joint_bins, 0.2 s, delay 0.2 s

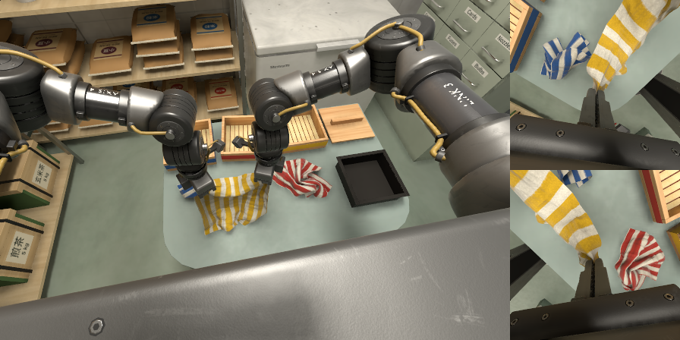R joints 81 14 -110 106 -70 -14 115, 427 -102 183, 0 1 -100, 92 -40 0, 3. L joints 85 9 -114 107 -68 -12 121, 417 81 195, 0 0 -100, -91 -41 0, 3. Torso joints 930. Camera 115 -12 809, 48 -9 -87, -18 -98 0

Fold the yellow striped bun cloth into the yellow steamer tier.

136 133 132 138 125 135 131 0 135 127 133 131 124 135 133 0 128
